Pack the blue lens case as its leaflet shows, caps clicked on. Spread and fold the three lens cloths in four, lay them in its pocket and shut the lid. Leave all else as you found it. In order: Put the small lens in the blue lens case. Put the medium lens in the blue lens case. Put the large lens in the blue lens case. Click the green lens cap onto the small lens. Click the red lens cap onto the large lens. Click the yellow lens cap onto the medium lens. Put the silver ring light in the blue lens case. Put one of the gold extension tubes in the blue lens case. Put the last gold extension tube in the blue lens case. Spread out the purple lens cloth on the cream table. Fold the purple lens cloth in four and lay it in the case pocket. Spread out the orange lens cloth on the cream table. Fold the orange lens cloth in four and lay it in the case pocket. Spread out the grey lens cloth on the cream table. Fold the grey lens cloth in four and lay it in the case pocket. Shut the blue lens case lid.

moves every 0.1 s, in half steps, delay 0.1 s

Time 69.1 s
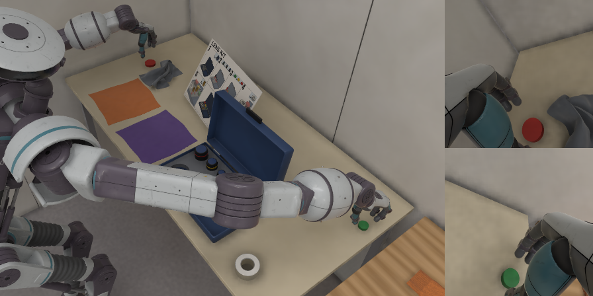C545 R630801464500600500594501534055t521520653i530596655m506595654e514701405 L415787697500600500466500406076t521490653i530394655m506394654e301751626

R502522501
R500516500
R500510500
R500504500
hold
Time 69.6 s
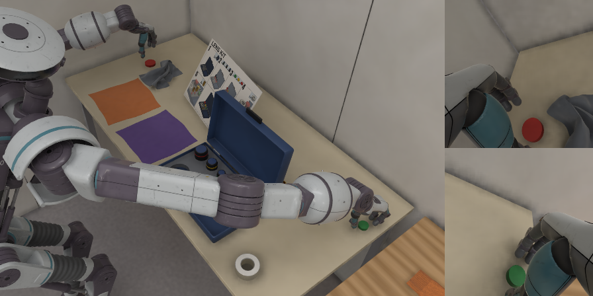C545 R630807465500600500594500534055t521520653i530596655m506595654e514704407 L415787697500600500466500406076t521490653i530394655m506394654e301751626

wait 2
R500502500
R500506500
R500508500
R500506500
R500506500
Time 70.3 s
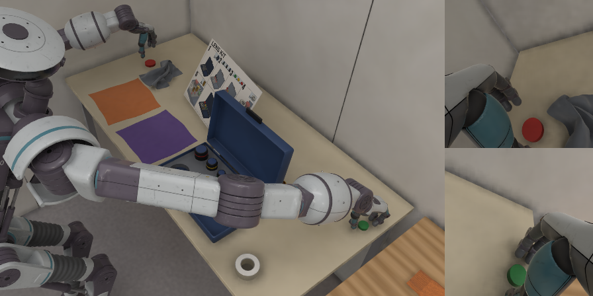C545 R630808465500600500594500534055t521520653i530596655m506595654e514705408 L415787697500600500466500406076t521490653i530394655m506394654e301751626

R500506500
R500500500
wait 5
Ri500499499
Rt500504500i500495500m500496500
Rt500505500i500495500m500495500
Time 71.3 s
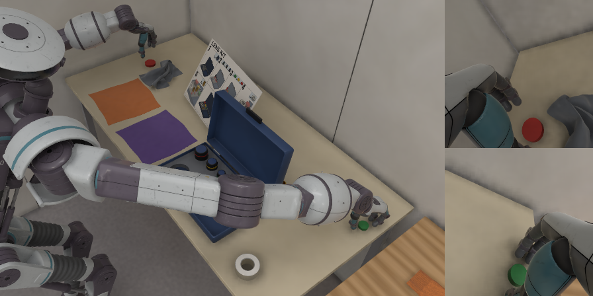C545 R631809465500600500594500534055t521520653i530596655m506595654e514705408 L415787697500600500466500406076t521490653i530394655m506394654e301751626

Ri500495500m500495500
Rt500504500i500494500m500495500
Rt500504500i500495500m500495500
Rt500504500i500495500m500495500
Rt500504500i500495500m500495500
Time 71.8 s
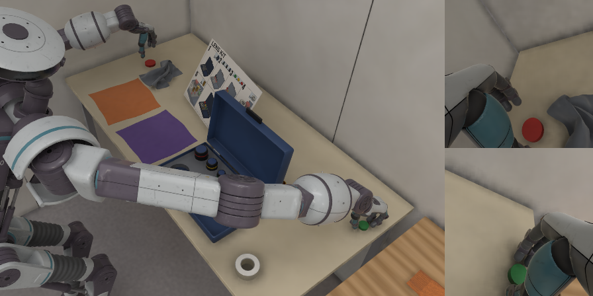C545 R631809465500600500594500534042t521526653i530588655m506589654e514705408 L415787697500600500466500406076t521490653i530394655m506394654e301751626

Rt500504500i500495500m500495500
Rt500504500i500495500m500495500
Rt500504500i500495500m500495500
Rt500499500i500497500m500499500
R500502500t500506499i500496499m500499499
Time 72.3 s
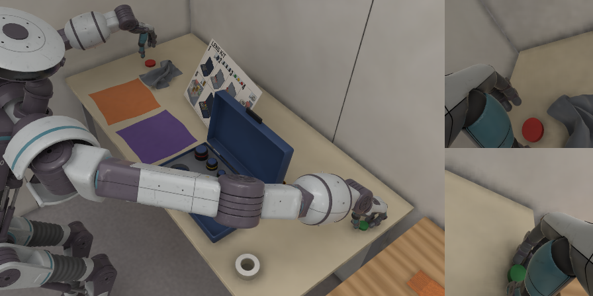C545 R631809465500600500594500534030t521531653i530581655m506581655e514705408 L415787697500600500466500406076t521490653i530394655m506394654e301751626

R500504500t501513497i500493498m500497499
R500504500t501516496i500493497m500496498
Rt501512497m500497499
R500504500t501513497m501496498
R500504500t501514497i499491498
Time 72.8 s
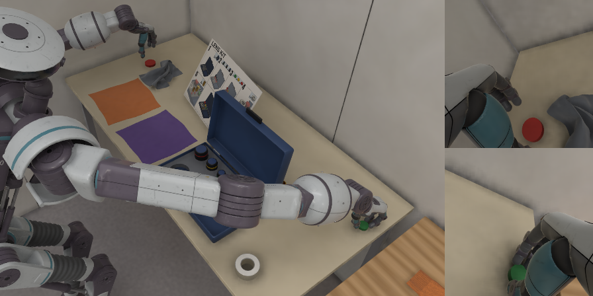C545 R630809465500600500594500534027t522533653i530579654m505581654e514705408 L415787697500600500466500406076t521490653i530394655m506394654e301751626

Rt501515496m501495498
hold
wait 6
R500496500
R501488498
R501482498t501512498i500492498
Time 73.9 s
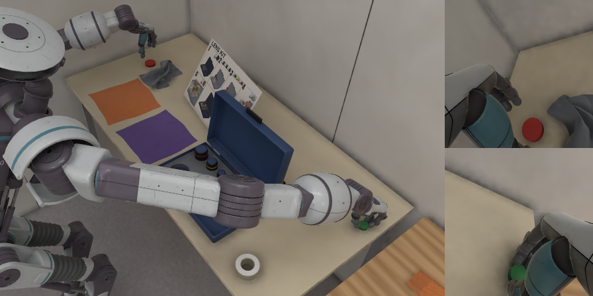C545 R630809465500600500594500534026t522533653i530579654m506581654e514705408 L415787697500600500466500406076t521490653i530394655m506394654e301751626

R500484500t501509498m500497499
R500484500t501509498i500494498
R500482500t501512497i499492498m500496500
R500488500
hold
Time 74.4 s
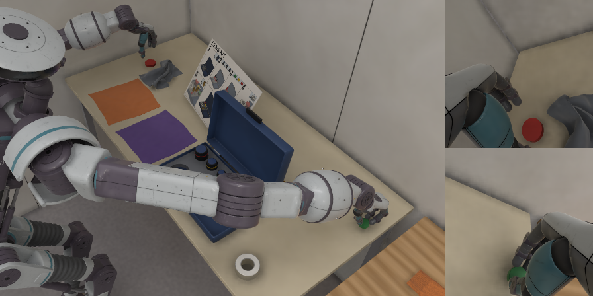C545 R631803465500600500594500534017t521539652i530575654m506577653e514702406 L415787697500600500466500406076t521490653i530394655m506394654e301751626

Rt502513497i500492498m500495499
Rt502514497i500492498
R498498499t502515496
R493484496t502516496i500491498m500494499
R487470495
R477452492
